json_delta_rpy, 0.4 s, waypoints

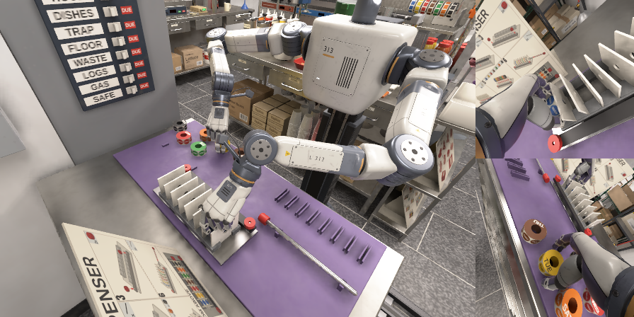R 460 -211 36, -1 0 -100, 77 64 -1, 73, tips 15 3 124, 24 90 125, 6 91 125, -10 40 66, -21 39 60. L 716 66 71, -1 1 -100, -100 2 1, 34, tips 15 -13 124, 15 -79 125, 6 -45 63, -10 -43 56, -22 -41 51. Base. Camera 930 323 568, -55 -53 -65, -71 70 4

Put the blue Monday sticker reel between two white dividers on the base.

{"right": {"grip": 0.64, "thumb": {"thumb_x": 0.0, "thumb_y": 5.0, "thumb_z": 0.0}, "index": {"index_x": 0.0, "index_y": -6.9, "index_z": 0.0}, "middle": {"middle_x": 0.0, "middle_y": -5.0, "middle_z": 0.0}, "ring": {"ring_x": 0.0, "ring_y": 0.1, "ring_z": -0.4}, "little": {"little_x": 0.4, "little_y": 0.5, "little_z": -0.3}}, "left": {"position": {"x": -0.1, "y": -0.2, "z": 0.4}, "grip": 0.37, "thumb": {"thumb_x": 0.0, "thumb_y": 2.1, "thumb_z": 0.0}, "index": {"index_x": 0.1, "index_y": -2.2, "index_z": 0.1}, "middle": {"middle_x": 0.0, "middle_y": 0.4, "middle_z": 0.3}, "ring": {"ring_x": -0.1, "ring_y": -0.3, "ring_z": -0.2}, "little": {"little_x": 0.7, "little_y": 0.7, "little_z": 0.6}}, "base": {"forward": 0.0, "left": 0.1, "turn_left": 0.0}}
